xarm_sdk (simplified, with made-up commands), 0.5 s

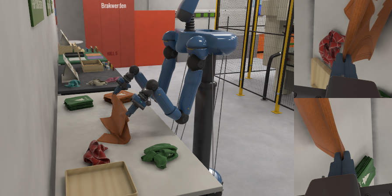R 532 -182 194, 68 0 -74, 74 -1 68, 5. L 533 258 193, 67 0 -74, -74 0 -67, 4. Base. Camera 876 1766 800, -28 -91 -31, -96 29 0
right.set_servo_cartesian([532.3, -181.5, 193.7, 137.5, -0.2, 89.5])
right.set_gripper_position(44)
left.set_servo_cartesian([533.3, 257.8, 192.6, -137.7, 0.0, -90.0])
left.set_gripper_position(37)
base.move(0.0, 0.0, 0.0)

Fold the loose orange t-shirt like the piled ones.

right.set_servo_cartesian([479.4, -181.3, 142.9, 139.8, -0.1, 89.5])
right.set_gripper_position(61)
left.set_servo_cartesian([480.2, 258.2, 141.7, -139.9, 0.0, -90.1])
left.set_gripper_position(0)
base.move(0.0, -0.1, 0.0)
